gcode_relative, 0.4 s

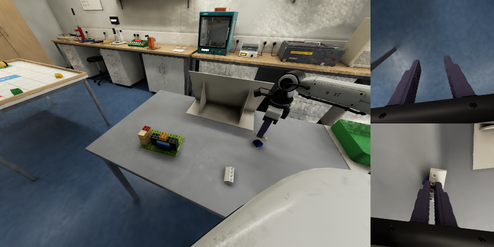R 321 -557 71, 0 -1 -100, 38 -93 1, 9. L 432 473 122, 0 0 -100, -38 93 0, 45. Base. Head -30 41. Camera 143 -42 497, 65 -37 -66, -50 -87 0

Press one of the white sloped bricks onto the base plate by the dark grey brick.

T1 G91 G1 X57.7 Y94.1 Z-0.7 A-0.2 B0.2 C5.2 S0.0
